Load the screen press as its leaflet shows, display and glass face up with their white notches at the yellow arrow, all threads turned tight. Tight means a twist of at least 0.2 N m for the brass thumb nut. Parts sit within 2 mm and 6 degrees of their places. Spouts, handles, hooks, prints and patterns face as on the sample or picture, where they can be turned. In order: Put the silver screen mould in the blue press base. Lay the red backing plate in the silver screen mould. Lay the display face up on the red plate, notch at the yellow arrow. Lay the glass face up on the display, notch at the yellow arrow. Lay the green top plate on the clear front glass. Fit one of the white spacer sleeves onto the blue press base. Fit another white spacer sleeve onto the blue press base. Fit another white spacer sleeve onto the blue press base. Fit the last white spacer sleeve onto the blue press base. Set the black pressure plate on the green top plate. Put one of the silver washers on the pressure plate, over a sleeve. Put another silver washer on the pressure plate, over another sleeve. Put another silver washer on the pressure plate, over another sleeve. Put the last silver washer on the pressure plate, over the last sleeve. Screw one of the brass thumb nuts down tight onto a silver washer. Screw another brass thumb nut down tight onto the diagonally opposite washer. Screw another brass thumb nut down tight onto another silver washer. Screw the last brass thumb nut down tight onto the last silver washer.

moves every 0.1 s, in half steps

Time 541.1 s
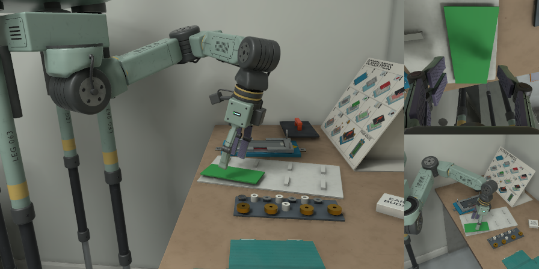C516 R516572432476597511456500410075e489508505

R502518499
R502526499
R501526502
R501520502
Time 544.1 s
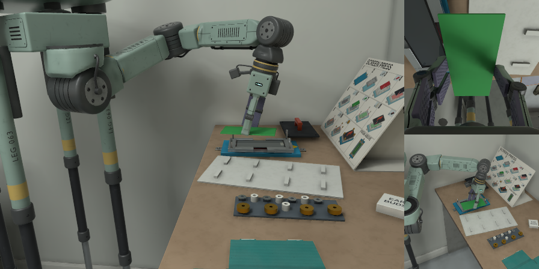C516 R531560463474597505475499403066e476505515

R552486598503482501500
R546508585502484499500
R539530568502486499500
R524554539
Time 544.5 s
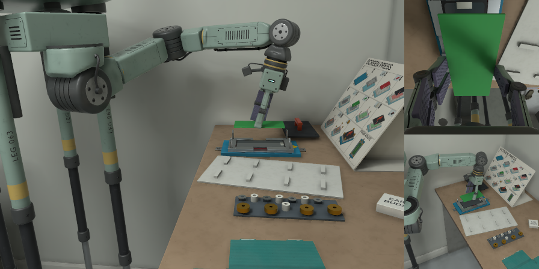C516 R540562479474596503485499401066e475507517

R510568515502498499500
R502560503
R503538501
R500518500
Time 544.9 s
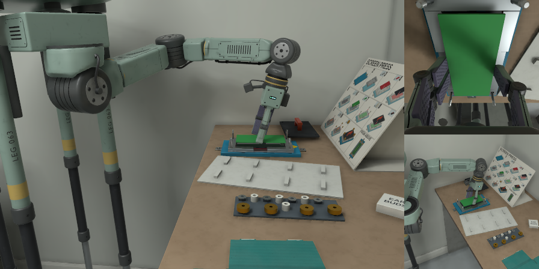C516 R541575481474596503486500401066e476513518

hold
hold
hold
R502502499
R500506500
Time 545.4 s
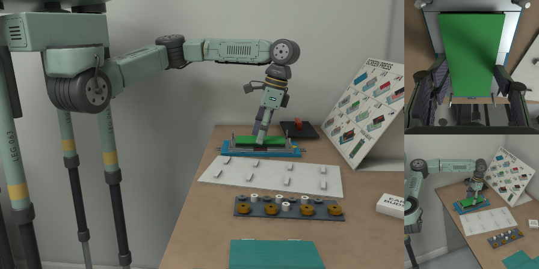C516 R541575481474597503486500401066e476514518

R499508498
R499508498
R500508500
R500506500
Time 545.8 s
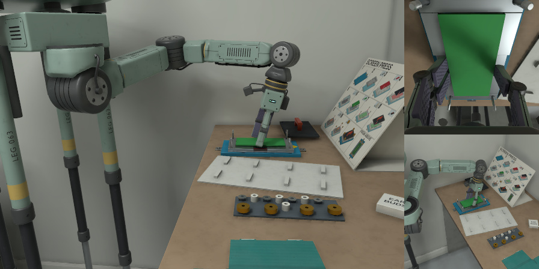C516 R541576481474597503486500401066e476514518

R500506500
hold
R500504500
hold
hold
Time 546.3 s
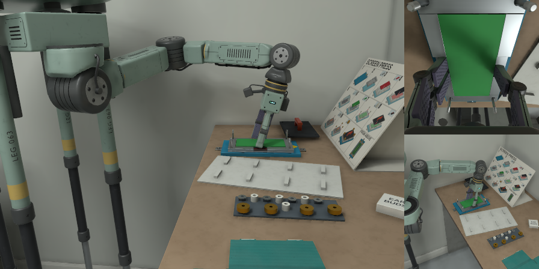C516 R541577481474597504486500401066e476515518

R500502500500500500510
R500502500500500500509
hold
hold
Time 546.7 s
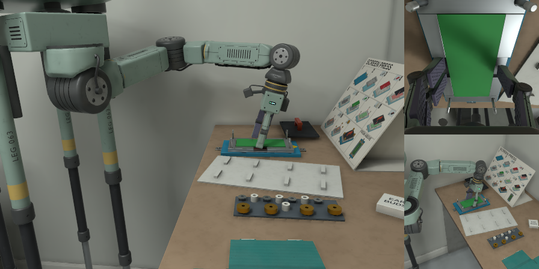C516 R541578481474597504486500401075e476515518

R500494500
R500482500
R497472488
R494466466499498496500
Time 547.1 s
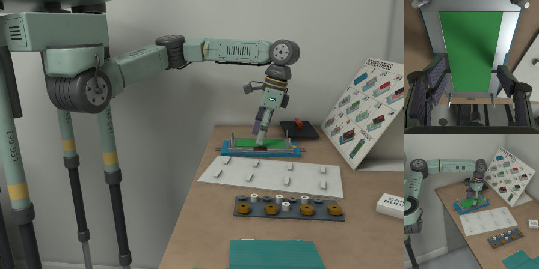C516 R541575481474597504486500401075e476513518

R489470437500496493460
R483476412500496493460
R478484394499496491460e516482484
R478490387498494489460e523480477
